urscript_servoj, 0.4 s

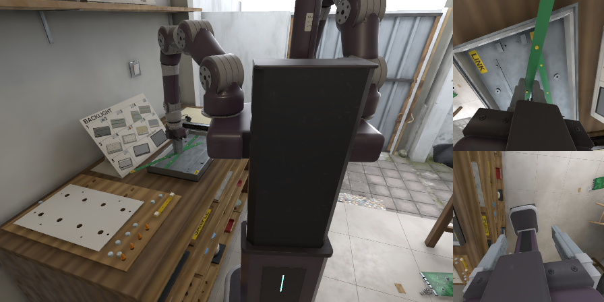R joints -17 19 20 125 0 16 17, 334 -103 267, 0 0 -100, 0 -100 0, 94. L joints 40 56 28 88 -1 9 99, 342 430 79, -1 0 -100, 66 75 0, 17. Torso joints 888. Base. Camera -628 131 637, 87 6 -50, 6 -100 -1
servoj([-0.3010, 0.3392, 0.3467, 2.1855, -0.0037, 0.2708, 0.3045]) # right
rq_move(0) # right
servoj([0.7055, 0.9720, 0.4814, 1.5277, -0.0232, 0.1630, 1.7342]) # left
rq_move(209) # left
set_torso([0.888])
set_base([0.000, 0.000, 0.0000])

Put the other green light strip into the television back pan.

servoj([-0.3017, 0.3385, 0.3468, 2.1864, -0.0017, 0.2704, 0.3033]) # right
servoj([0.4640, 1.0272, 0.4294, 1.4414, 0.0143, 0.2408, 2.2533]) # left
rq_move(255) # left
set_base([0.000, 0.000, -0.0001])
